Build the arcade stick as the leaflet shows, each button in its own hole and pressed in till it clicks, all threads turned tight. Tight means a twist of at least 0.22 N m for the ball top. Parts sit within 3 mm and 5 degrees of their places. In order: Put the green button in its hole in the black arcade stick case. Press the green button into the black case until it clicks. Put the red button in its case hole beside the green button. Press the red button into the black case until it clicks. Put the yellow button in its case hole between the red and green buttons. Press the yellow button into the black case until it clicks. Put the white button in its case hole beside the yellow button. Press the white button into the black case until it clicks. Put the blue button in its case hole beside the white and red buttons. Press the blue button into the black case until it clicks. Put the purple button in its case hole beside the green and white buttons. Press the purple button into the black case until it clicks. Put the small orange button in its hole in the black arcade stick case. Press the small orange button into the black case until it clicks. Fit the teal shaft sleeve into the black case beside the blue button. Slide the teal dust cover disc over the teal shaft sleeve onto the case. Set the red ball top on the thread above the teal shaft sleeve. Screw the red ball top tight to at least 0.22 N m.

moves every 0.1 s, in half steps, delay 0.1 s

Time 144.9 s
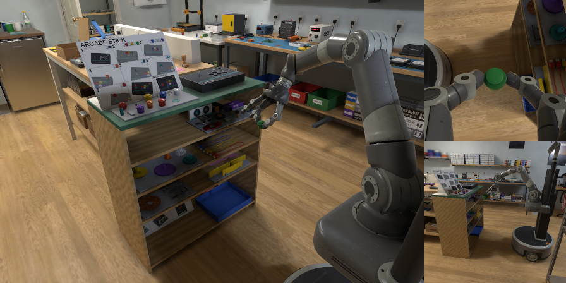C529 R554630526451582471450500586028t500472676i530608669m500524678r470608669e611542456

R502460500e500460500
R500458500e500460500
R500458500e500460500
R500460500e500460500
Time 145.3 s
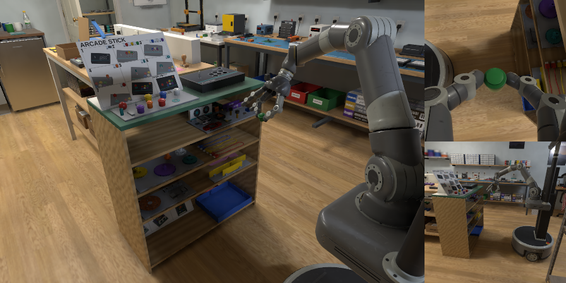C529 R554620526451582471450500586028t500472676i530608669m500524678r470608669e611531456

R500462500e500460500
R500460498e500460500
R500460498e500460500
R500460500e500460500
